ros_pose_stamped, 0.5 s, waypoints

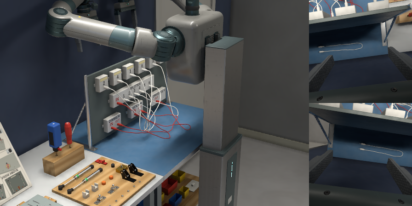R 537 -156 1361, -14 1 -99, 1 100 0, 128. L 526 185 1361, -12 0 -99, 0 100 0, 128. Base. Camera -846 1743 1909, 50 -78 -38, -84 -54 -1
right_pose: {position: {x: 0.5371, y: -0.1565, z: 1.3608}, orientation: {x: -0.006, y: -0.997, z: -0.003, w: 0.070}}
right_gripper: {position: 0.1280}
left_pose: {position: {x: 0.5261, y: 0.1849, z: 1.3612}, orientation: {x: -0.002, y: -0.998, z: 0.002, w: 0.058}}
left_gripper: {position: 0.1280}
base: {forward: 0.0000, left: 0.0000, turn_left: 0.000}

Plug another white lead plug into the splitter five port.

right_pose: {position: {x: 0.5299, y: -0.1563, z: 1.3628}, orientation: {x: -0.005, y: -0.998, z: -0.003, w: 0.068}}
left_pose: {position: {x: 0.5189, y: 0.1851, z: 1.3632}, orientation: {x: -0.002, y: -0.998, z: 0.002, w: 0.058}}
base: {forward: 0.0150, left: 0.0000, turn_left: 0.000}
